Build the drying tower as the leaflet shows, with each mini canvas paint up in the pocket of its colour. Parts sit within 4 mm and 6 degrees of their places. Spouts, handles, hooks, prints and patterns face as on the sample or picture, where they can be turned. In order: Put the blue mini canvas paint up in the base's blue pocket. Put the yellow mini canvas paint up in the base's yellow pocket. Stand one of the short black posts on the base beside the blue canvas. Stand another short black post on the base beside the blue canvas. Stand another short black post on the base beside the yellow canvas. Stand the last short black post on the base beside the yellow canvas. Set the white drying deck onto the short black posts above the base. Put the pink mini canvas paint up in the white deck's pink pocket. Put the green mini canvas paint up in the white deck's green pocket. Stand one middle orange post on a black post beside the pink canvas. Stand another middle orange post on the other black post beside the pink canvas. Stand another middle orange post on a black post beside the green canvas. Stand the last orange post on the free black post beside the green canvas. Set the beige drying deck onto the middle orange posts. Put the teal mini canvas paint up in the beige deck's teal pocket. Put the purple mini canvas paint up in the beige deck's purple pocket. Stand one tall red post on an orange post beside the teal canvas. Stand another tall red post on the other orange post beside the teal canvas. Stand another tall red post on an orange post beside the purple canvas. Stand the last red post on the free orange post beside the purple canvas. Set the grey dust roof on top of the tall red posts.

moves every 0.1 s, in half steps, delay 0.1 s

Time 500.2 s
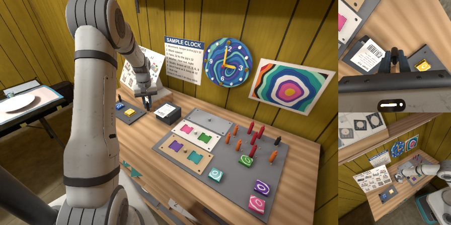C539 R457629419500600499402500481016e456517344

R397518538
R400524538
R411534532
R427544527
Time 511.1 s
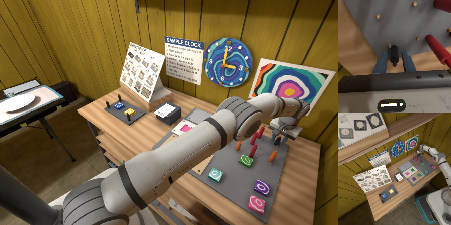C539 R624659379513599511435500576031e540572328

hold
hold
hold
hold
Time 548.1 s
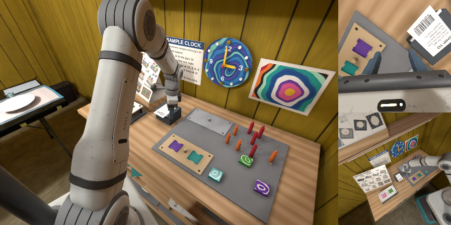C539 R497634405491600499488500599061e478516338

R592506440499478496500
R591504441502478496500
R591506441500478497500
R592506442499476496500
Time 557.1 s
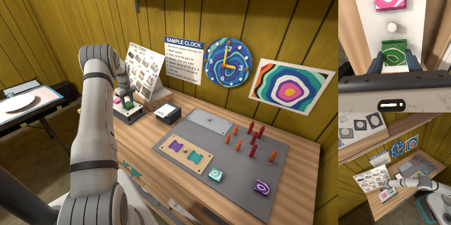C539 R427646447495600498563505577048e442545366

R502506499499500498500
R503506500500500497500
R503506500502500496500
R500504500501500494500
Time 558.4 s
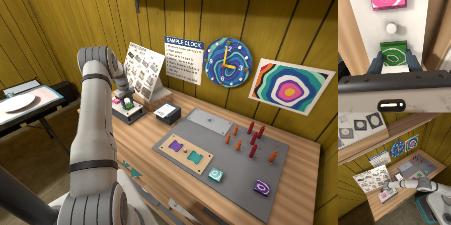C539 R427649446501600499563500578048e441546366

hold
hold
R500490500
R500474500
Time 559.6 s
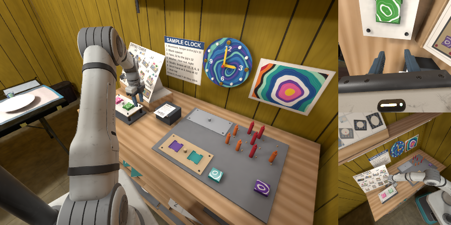C539 R452637435503600498543500590033e454529355

R601494453499470496500
R601496453499472496500
R599498455499472496500
R598498453499470496500
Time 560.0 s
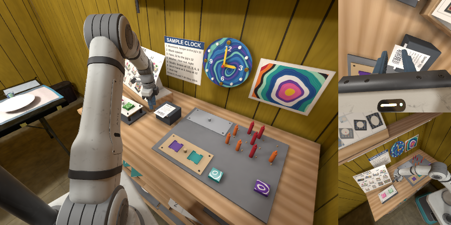C539 R474635425506600499523500597031e464522349

R598498453499470496500
R599498455499472496500
R601500453499472496500
R601500453499472496500
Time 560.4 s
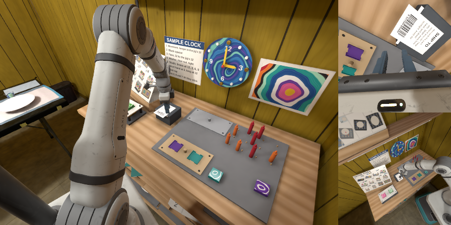C539 R495635415509600500501500600031e473519343

R599500455499470496500
R599500455499470496500
R598500453499472496500
R598500453501472494500
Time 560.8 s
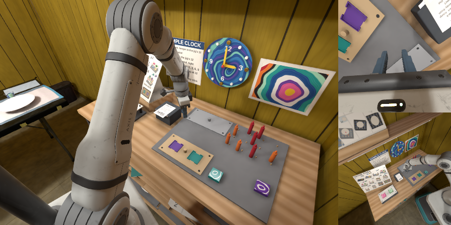C539 R516636405511599502479500598031e483517338

R599502455501470494500
R599504455500470497500
R599504455500472497500
R598504453502472496500
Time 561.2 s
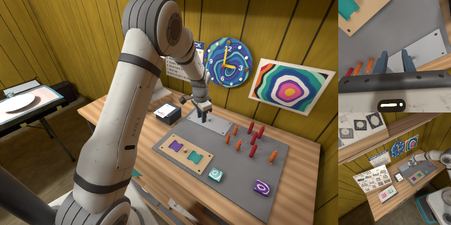C539 R537636396512599506459500591031e493517332

R593506457501472494500
R584506461500474497500
R571508467500478497500
R557512472500484497500
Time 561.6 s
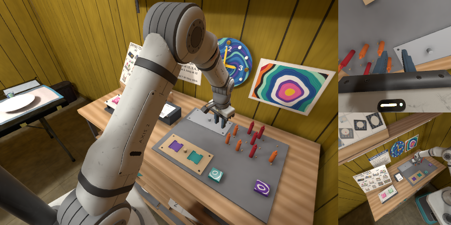C539 R556637387512599509442500581031e502520328

R539512482500488497500
R523510490502492499500
R509506495
R503502498
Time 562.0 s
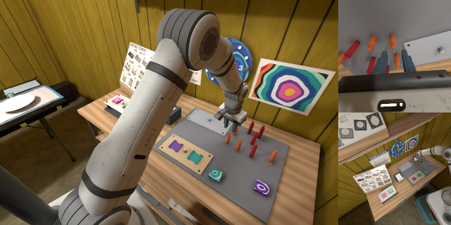C539 R564640383512599511435500576031e506522327

hold
R500500500
hold
R500500500
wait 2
R500516500
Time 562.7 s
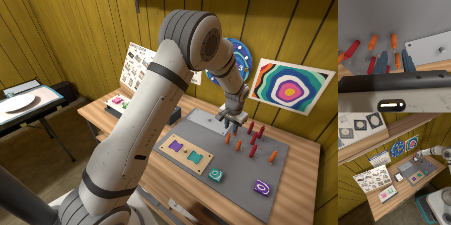C539 R564640383513599511435500576031e506522327

R502534499499500498500
R502548499
R500552500
R500546500
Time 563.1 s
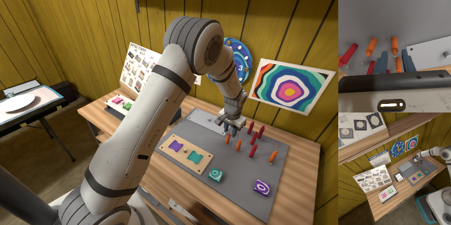C539 R564649383513599510435501576031e509526330

R500536500
R500522500
R499514498
hold
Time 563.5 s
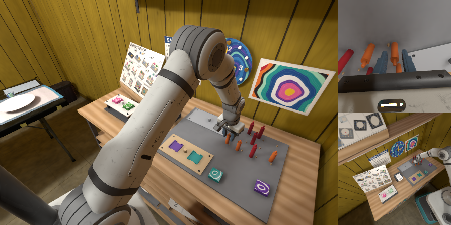C539 R564655383513599510435501576031e511529332

hold
R500500500500500500469
hold
hold
R500498500
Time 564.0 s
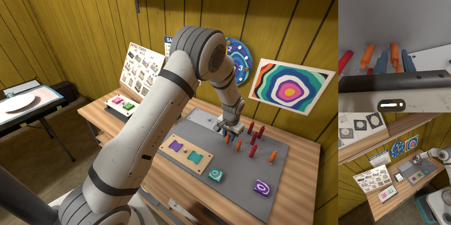C539 R564655383513599510435501576023e511530332

hold
hold
hold
hold
R500482500
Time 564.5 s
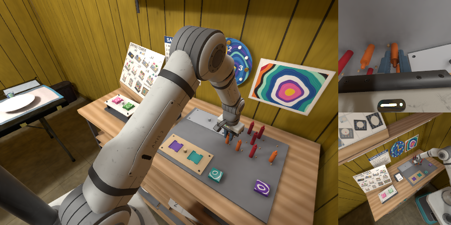C539 R564655383513599510435501576016e511530332

R496464501500498500500
R482442506500494500500
R466430515500490500500
R443428528500484500500
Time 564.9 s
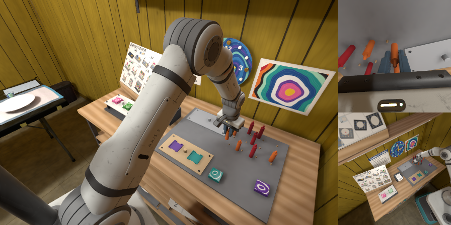C539 R561644385513599511432501574016e505523329

R422438536498480501500
R410450541498480501500
R405462545500482500500
R401470545501482502500
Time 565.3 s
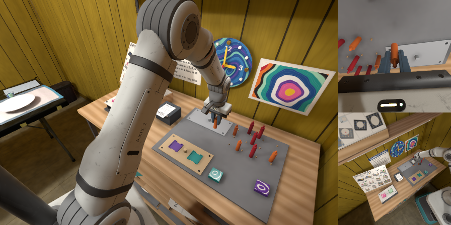C539 R543633393512599512423501563016e493515329

R399474547501480502500
R401478545501480502500
R401482545500480500500
R399486547500480500500
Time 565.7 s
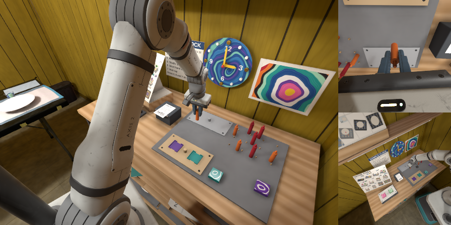C539 R521628403509599514414501551016e482512330

R398488548500480500500
R398490545500480503500
R399490547500480503500
R399492547501480502500
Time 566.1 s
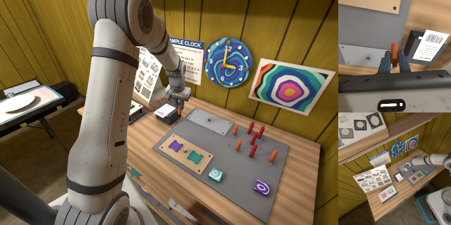C539 R500626413507599515408501538016e473511334

R398494548500482500500
R396494546500482500500
R399492547501480502500
R399492547501480502500
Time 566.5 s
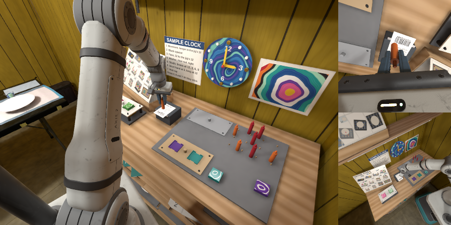C539 R478625423505599516403501525016e464513338

R398492545500480500500
R396494546500480500500
R399494547501480502500
R399494547501480502500
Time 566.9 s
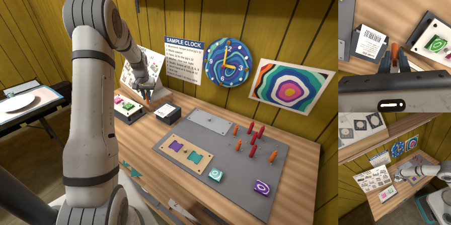C539 R456623433502599516401501510016e455517344

R398492545501480502500
R398494545500482500500
R399496547500482500500
R399496547501480502500
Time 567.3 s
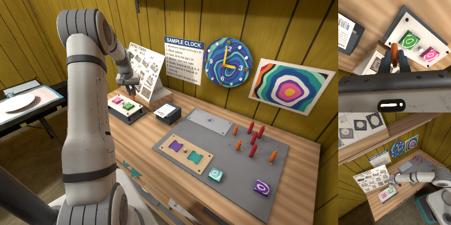C539 R434622442500599516400501496016e446523350

R398496545501480502500
R398498545501480502500
R399502547500480500500
R399504547500480500500
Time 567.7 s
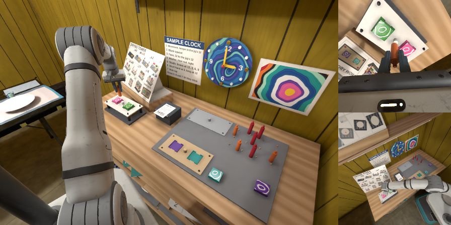C539 R412622452497599516402500481016e436534357

R401506545501482502500
R408510542501482502500
R419516536500484500500
R440524527500488500500
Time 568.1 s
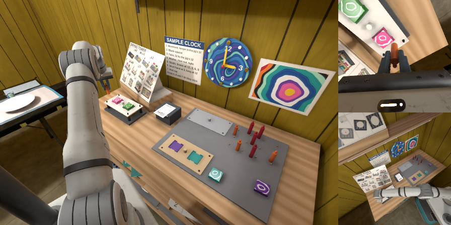C539 R393624461495599515405500469016e426552365

R461528518503492500500
R482524509501494502500
R494516502501498502500
R500510500
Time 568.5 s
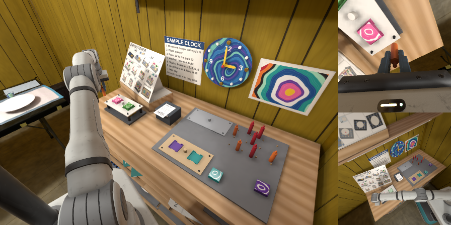C539 R387630464494599516407500464016e423560368

R502504499
hold
hold
hold
R500510500
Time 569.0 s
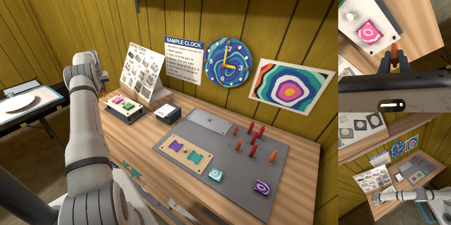C539 R388630464494599516406500465016e423560368

R500520500
R502528499
R502528499
R500526500
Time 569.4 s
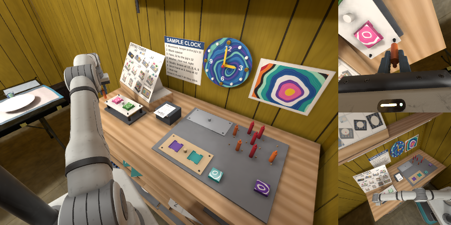C539 R388635463494599516406500465016e423561368

R500522500
R499516498
R499510498
R500510500
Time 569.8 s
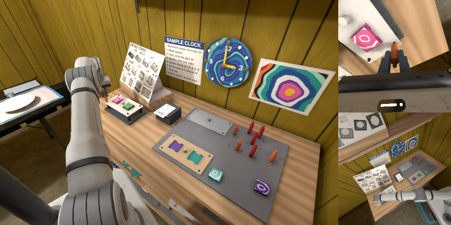C539 R388639463494599516406500465016e423562368

R500510500
R500510500
R502514499
R502518499
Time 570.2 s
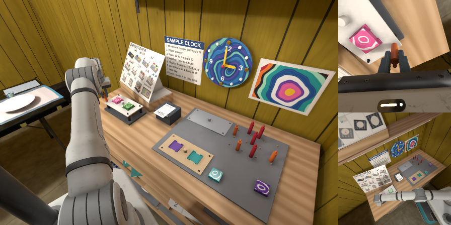C539 R388641463494598517406500465016e423563368

R502520499
R502524499
R502526499
R502528499
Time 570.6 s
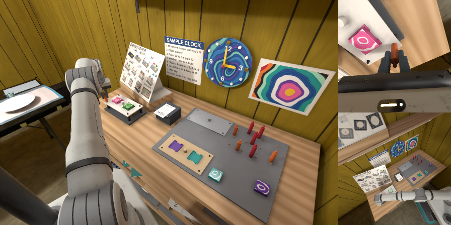C539 R388642463494598517406500465016e423563369

R500530497
R500536497496498498500
R502540499
R502544499
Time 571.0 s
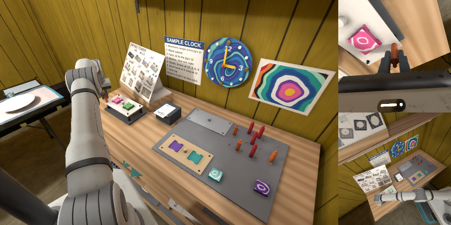C539 R388642463494598517407500464016e422564369

R502550499
R502552499
R502556499
hold
hold
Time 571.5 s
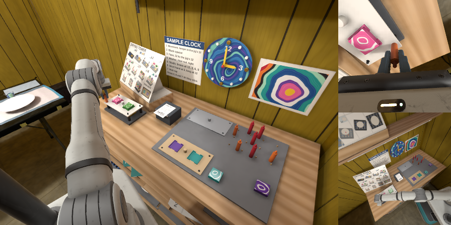C539 R388642463494598518407500464016e422564369

R502540499
R502526499
R500514497
R502504496
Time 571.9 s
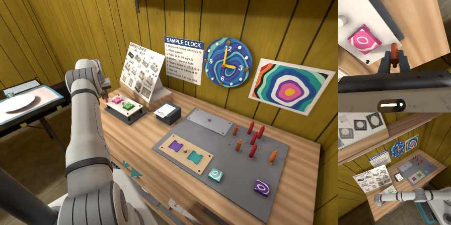C539 R388642463494598517407500464016e422563369

R502500496
R500500497497502500510
R502498499497502500509
hold
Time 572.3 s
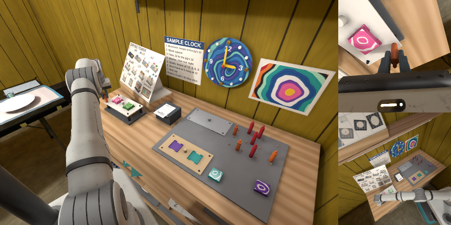C539 R388642463494599516407500464016e422564369

hold
R500498497
R499486498
R500466500
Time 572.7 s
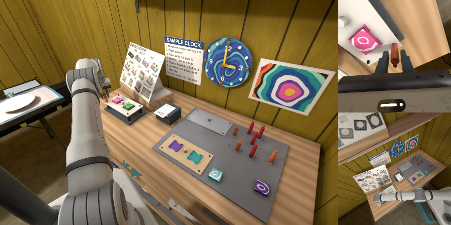C539 R388641463494599515406500465025e423563369

R502440499
R508422497502500499505
R538432487503500500500
R574456474
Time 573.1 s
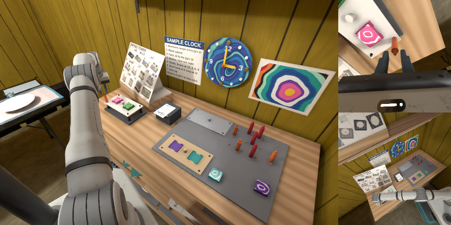C539 R389628463494599516407501464026e425554366

R598478466502502503500
R602490465504502502500
R604496464506502501500
R602500465506502501500
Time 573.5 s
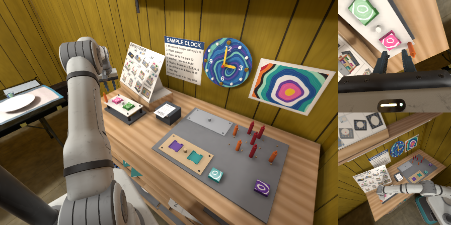C539 R409624456493598519406500465030e437535358

R604502464504504502500
R602504465504504502500
R602506465504502502500
R602506465506502501500
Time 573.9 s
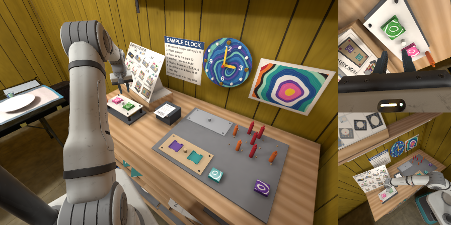C539 R431624448492597523405500468030e448525351

R604506464506504501500
R602506465504504502500
R602508465504502502500
R602508465506502501500
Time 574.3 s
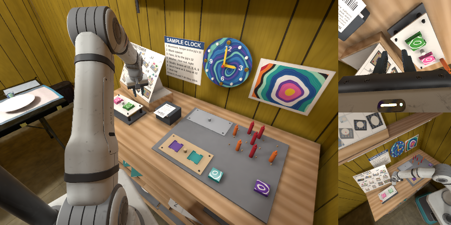C539 R453626441491596527405499470030e458519346

R601508463504504499500
R602508465504504499500
R604508464504502502500
R604508464504502502500
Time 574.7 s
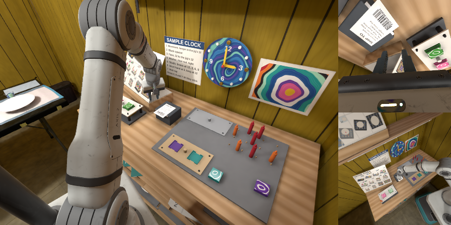C539 R475627433491595531404500471030e468516341

R604508464506504501500
R602508465506504501500
R602508465506502501500
R602508465506502501500
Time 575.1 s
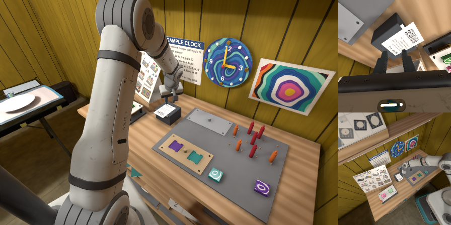C539 R497629426490593535404499473030e479515337

R601508463
R601508463504504502500
R602508465506504501500
R604510464506504501500
